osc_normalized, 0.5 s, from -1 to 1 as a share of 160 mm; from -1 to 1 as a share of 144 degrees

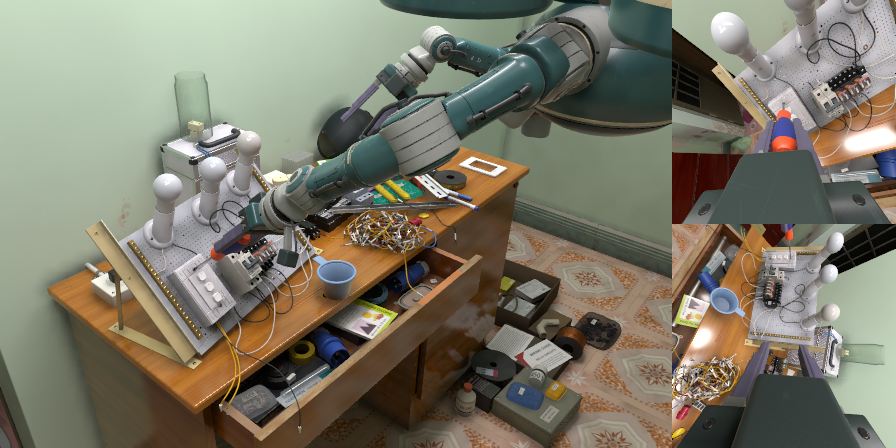R 439 96 431, 44 57 -69, 75 19 63, 42. L 412 468 330, 72 14 -68, -17 -91 -37, 25. Camera -317 1025 909, 56 -65 -51, -75 -66 0

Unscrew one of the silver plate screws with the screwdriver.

[0.000, 0.000, 0.000, 0.000, 0.000, 0.000, -0.06, 0.016, 0.005, -0.008, 0.000, 0.000, 0.000, 1.00]
